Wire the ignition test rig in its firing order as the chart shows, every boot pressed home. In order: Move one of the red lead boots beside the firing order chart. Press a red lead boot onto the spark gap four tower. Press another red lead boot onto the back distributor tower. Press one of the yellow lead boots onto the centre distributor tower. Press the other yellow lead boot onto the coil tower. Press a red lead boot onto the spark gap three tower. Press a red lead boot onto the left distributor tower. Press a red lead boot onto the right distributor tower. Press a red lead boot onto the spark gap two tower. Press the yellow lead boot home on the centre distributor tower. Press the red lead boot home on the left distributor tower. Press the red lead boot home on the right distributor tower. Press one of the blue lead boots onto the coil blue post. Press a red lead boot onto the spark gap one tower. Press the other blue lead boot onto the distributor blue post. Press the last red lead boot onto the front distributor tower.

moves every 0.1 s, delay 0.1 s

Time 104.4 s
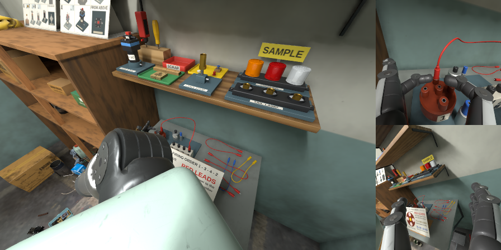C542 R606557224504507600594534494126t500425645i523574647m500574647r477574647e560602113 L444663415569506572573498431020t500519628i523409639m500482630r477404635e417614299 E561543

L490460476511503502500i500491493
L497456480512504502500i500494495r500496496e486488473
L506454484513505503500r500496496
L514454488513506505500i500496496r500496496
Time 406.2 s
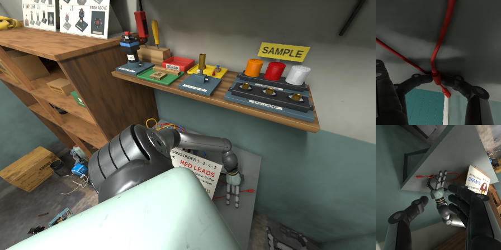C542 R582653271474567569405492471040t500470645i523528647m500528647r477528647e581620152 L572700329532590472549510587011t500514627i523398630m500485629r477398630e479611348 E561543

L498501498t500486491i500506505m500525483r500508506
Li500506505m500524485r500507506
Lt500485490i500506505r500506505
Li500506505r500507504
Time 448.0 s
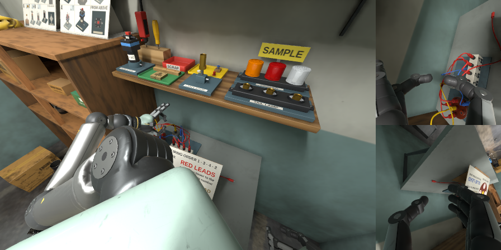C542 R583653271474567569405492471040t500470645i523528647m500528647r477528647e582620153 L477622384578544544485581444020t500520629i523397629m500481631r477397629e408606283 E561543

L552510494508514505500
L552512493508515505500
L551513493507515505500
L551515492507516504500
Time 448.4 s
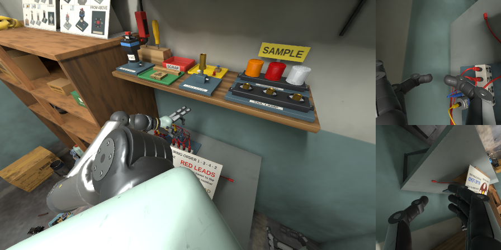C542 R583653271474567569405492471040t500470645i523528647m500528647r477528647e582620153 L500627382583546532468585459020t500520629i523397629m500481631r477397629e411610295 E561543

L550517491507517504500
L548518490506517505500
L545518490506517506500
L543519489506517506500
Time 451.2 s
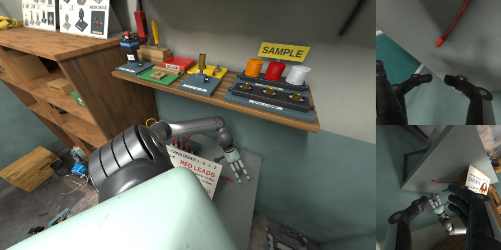C542 R582653271474567569405492471040t500470645i523528647m500528647r477528647e581620152 L571678349540589476495528596020t500520629i523397629m500481631r477397629e470606352 E561543

L498506492506512501500
L498505493505510501500
L499503495503506500500
hold
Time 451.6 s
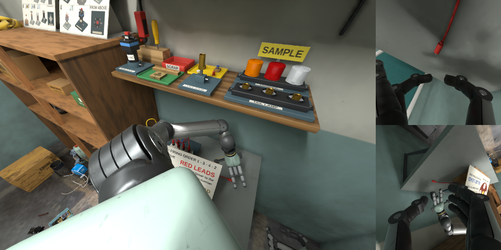C542 R582653271474567569405492471040t500470645i523528647m500528647r477528647e581620152 L570681346535591478511519597020t500520629i523397629m500481631r477397629e473606352 E561543

hold
L499499499500500500500
hold
L498503499501502501500
L497509497503506501500
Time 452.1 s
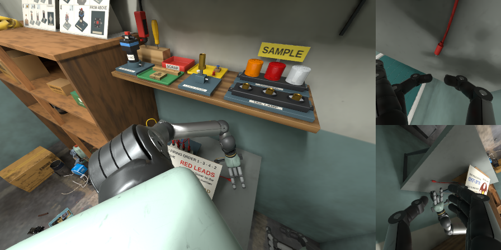C542 R582653271474567569405492471040t500470645i523528647m500528647r477528647e581620152 L570682346534591478513519597020t500520629i523397629m500481631r477397629e473606352 E561543

L495515495505510501500
L494519493505513502500
L494521493506514502500
L494522493506514502500
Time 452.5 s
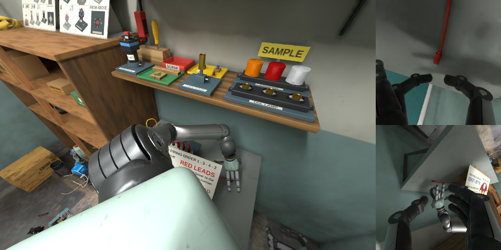C542 R582653271474567569405492471040t500470645i523528647m500528647r477528647e581620152 L568690344528594479529512595020t500520629i523397629m500481631r477397629e476607351 E561543

L494521494505512502500
L496517496504508501500
L498513497503505501500
L498510498
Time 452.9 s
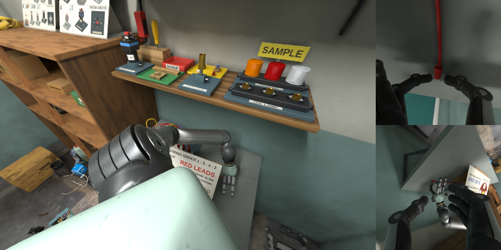C542 R582653271474567569405492471040t500470645i523528647m500528647r477528647e581620152 L566698342523595481542508590020t500520629i523397629m500481631r477397629e478609349 E561543

L499506499
hold
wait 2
L499500499
L499502499
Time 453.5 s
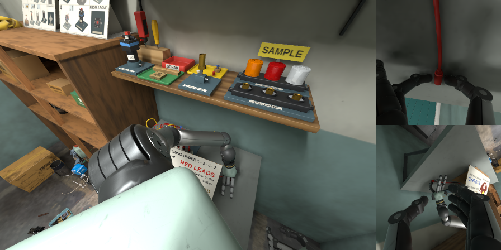C542 R582653271474567569405492471040t500470645i523528647m500528647r477528647e581620152 L566700342523596482542507590020t500520629i523397629m500481631r477397629e479610349 E561543

hold
L499501499
Lt500501501
hold
Lt500500501m500502500
L499502499t500496501m500505500
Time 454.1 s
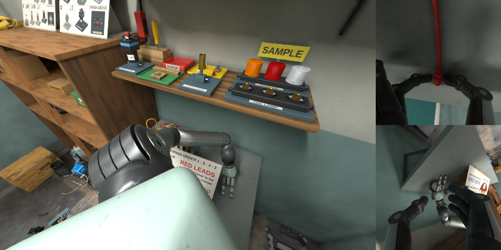C542 R582653271474567569405492471040t500470645i523528647m500528647r477528647e581620152 L566700342523596482542507590019t500519628i523397629m500482631r477397629e479610349 E561543

Lm500505500
Lm500505500
L498502497t500497501m500505500
Lt500500499i500501501m500505498
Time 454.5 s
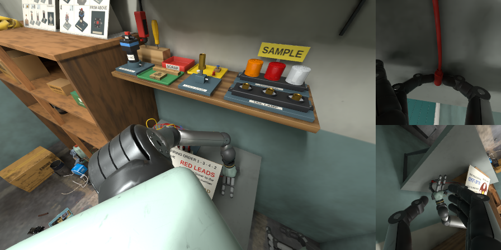C542 R582653271474567569405492471040t500470645i523528647m500528647r477528647e581620152 L566700343523596482542507590012t500516628i523397629m500486631r477397629e479610349 E561543

Lt500494496i500505504m500514491r500503502
Lt500488492i500506505m500522483r500506505
Lt500486491i500506505m500523482r500506505
L499499498t500485492i500506505m500523484r500506505
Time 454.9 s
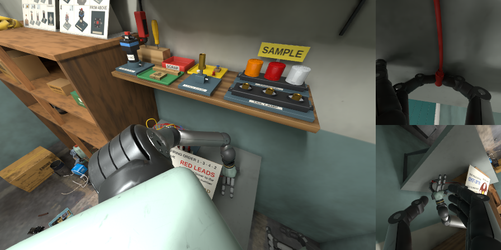C542 R582653271474567569405492471040t500470645i523528647m500528647r477528647e581620152 L566701342523596482542507590008t500515627i523401632m500489629r477402633e479610349 E561543

L499496499i500506505r500506505
L499491499t500485492i500506505r500507505
L499487500t500488494i500506505m500520488r500507505
L500484499t500492496i500507505m500515492
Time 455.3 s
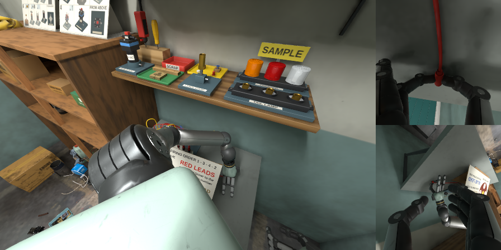C542 R582653271474567569405492471040t500470645i523528647m500528647r477528647e581620152 L566698342523596482542507590008t500514627i523407637m500489630r477409639e478609350 E561543

L500484499t500494497m500511494r500506503
L500490499i500503502r500503502
Lr500503502
Lr500504502
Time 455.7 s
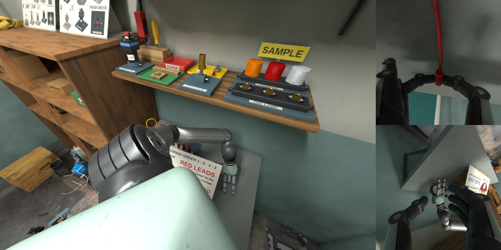C542 R582653271474567569405492471040t500470645i523528647m500528647r477528647e581620152 L566694342523596482542507590008t500515628i523412641m500488630r477414642e478608351 E561543

Lr500501501
L499498499
L499496500499497499500i500501500r500500499
L499493502499493498500r500497498
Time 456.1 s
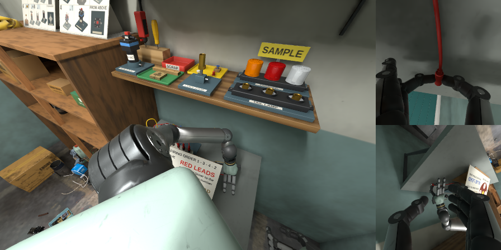C542 R582653271474567569405492471040t500470645i523528647m500528647r477528647e581620152 L566693342524595481541508591008t500515628i523412641m500488630r477415643e477608351 E561543

L498491503499490497500
L498489504498487496500i500504502r500502501
L498488504497484496500i500506503m500511494r500502501
L498487505496482496500
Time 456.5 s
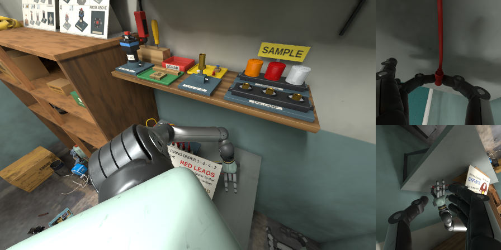C542 R582653271474567569405492471040t500470645i523528647m500528647r477528647e581620152 L566689344532593484523509597008t500515628i523416642m500488630r477415642e470607351 E561543

L498487505495482496500t500493496i500505502m500513493r500502501
L499487506495482495500i500504502m500511494
L499487506494483495500t500492495m500514492
L499488507494483496500t500490494i500502501m500516490r500502501
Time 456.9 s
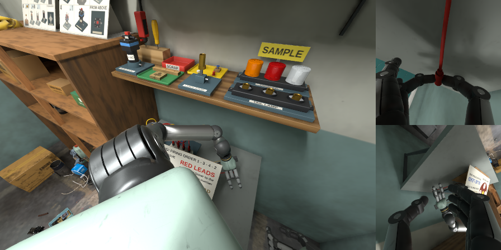C542 R582653271474567569405492471040t500470645i523528647m500528647r477528647e581620152 L566684347542590486497516599008t500515628i523421645m500488630r477417643e462605351 E561543

L499488507493483496500t500493496i500502501m500511494r500502501
L499489507492483496500m500512493
L498489508492483496500i500501500m500511494
L498489508492483496500r500501500
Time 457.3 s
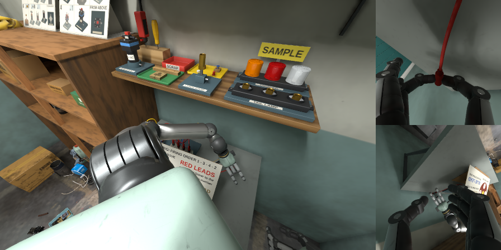C542 R582653271474567569405492471040t500470645i523528647m500528647r477528647e581620152 L566679351550586488474528592008t500515628i523423646m500488630r477419644e456604351 E561543

L498488507492483495500
L498489508492484495500r500501500
L497489509491484495500r500502501
L497489509491484495500r500503501
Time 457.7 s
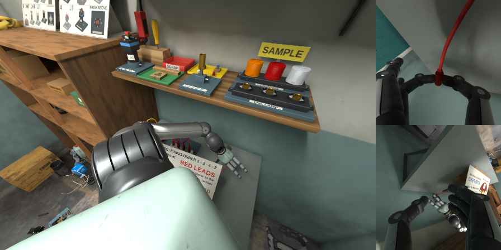C542 R582653271474567569405492471040t500470645i523528647m500528647r477528647e581620152 L565674355558581491455542579008t500515628i523423645m500488630r477420644e450603349 E561543

L496489510491484495500
L496488510491484495500
L495488511491484495500
L494488512491484494500e487502491
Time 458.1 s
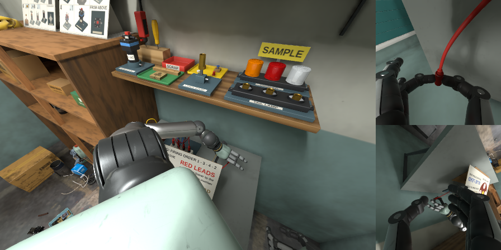C542 R582653271474567569405492471040t500470645i523528647m500528647r477528647e581620152 L564669360566575495441555559008t500515628i523423645m500488630r477423645e444602347 E561543

L493487512491485494500
L493486512491485494500
L492485513491484493500
L490486514491484493500
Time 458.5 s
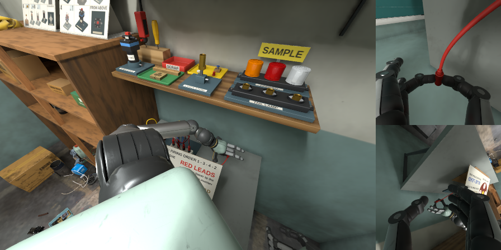C542 R582653271474567569405492471040t500470645i523528647m500528647r477528647e581620152 L561664366573568501436568536008t500515628i523423645m500488630r477423645e437602343 E561543

L489485515491485493500
L488483517492485493500
L485482517492484493500
L483481518492484492500
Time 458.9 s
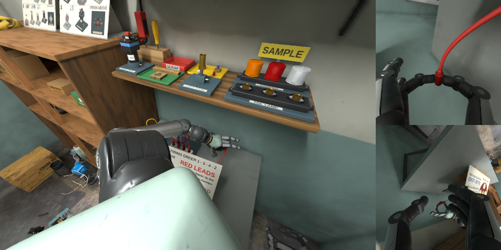C542 R582653271474567569405492471040t500470645i523528647m500528647r477528647e581620152 L556657374578561510438578512008t500515628i523423645m500488630r477423645e430603337 E561543

L481479519492484492500
L478478520493484493500
L475476521493484493500
L471475523493484493500
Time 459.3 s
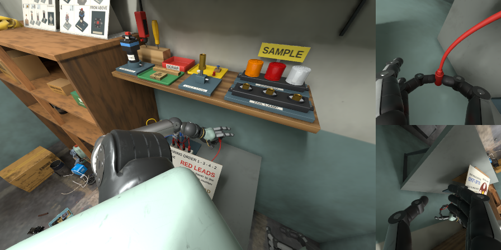C542 R582653271474567569405492471040t500470645i523528647m500528647r477528647e582620152 L546648384581554523447584488008t500515628i523423645m500488630r477423645e422603329 E561543

L468474523492484493500m500512494
L464474523492484494500m500511495
L461474521491485495500t500492495m500514493
L459475520491486495500t500490494m500516491
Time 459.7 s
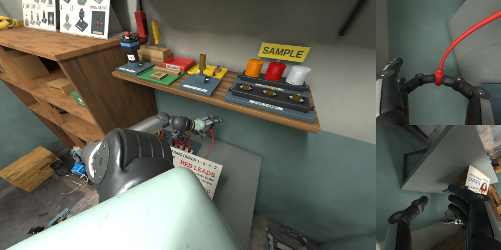C542 R583653271474567569405492471040t500470645i523528647m500528647r477528647e582620152 L531637394579550535460585467008t500515628i523423645m500488630r477423645e416602321 E561543

L457476518490487494500t500488493i500499500m500519488
L456478516489487494500t500487491m500521486
L454480515488488494500t500485490m500523484
L454482512488488493500
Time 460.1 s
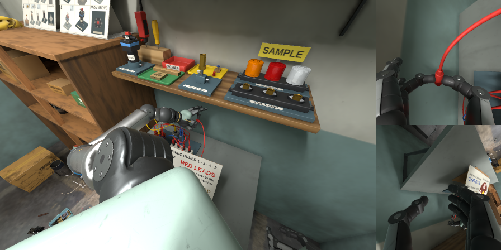C542 R583653271474567569405492471040t500470645i523528647m500528647r477528647e582620153 L512628402576550541476581446008t500514628i523422645m500489630r477423645e410600314 E561543

L453484510487489492500t500484490m500525483
L453487508487489491500
L458490505489491492500
L463493503490492492500t500485490i500501500m500523484
